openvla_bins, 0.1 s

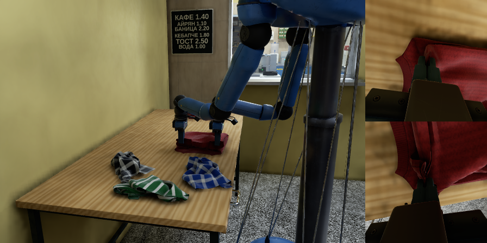R 187 115 1589, 0 95 32, 24 -31 92, 4. L -6 106 1638, 1 94 33, 23 -33 92, 6. Base. Camera 1359, -2 -97 -25

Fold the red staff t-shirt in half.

128 133 128 128 130 126 8 128 133 128 128 128 128 10 128 128 128
